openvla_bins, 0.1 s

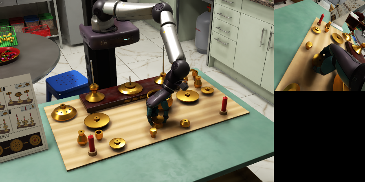R 86 127 1328, 7 93 35, -96 16 -22, 25, tips 15 18 124, 15 73 125, 7 43 74, -10 40 66, -22 39 59. Base. Camera 809, -3 -86 -50

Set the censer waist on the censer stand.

128 128 128 128 128 128 22 128 132 127 129 124 127 128 128 127 128 128 126 129 129 126 128 128 128
